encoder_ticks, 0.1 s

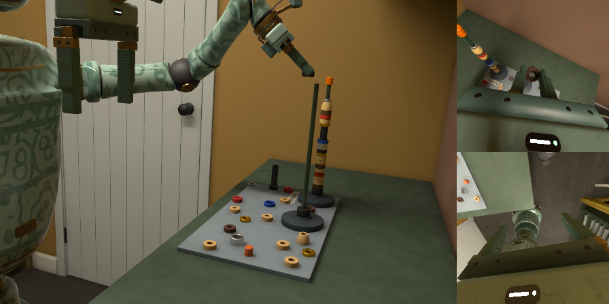R joints 140 37 -103 93 -101 126 -169, 461 -192 360, 0 0 -100, 0 -100 0, 110. L joints 101 41 -51 80 90 -115 -108, 667 342 397, 72 12 -69, 17 -99 0, 26. Torso joints 301. Base. Camera 764 -660 428, -26 94 -24, 96 28 6
3637,2468,872,3101,894,3477,121,110,3195,2516,1468,2962,3068,743,823,26,301,0,0,2048

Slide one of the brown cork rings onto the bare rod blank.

3637,2468,873,3101,894,3477,121,110,3194,2489,1471,2901,3029,781,773,17,301,0,0,2048
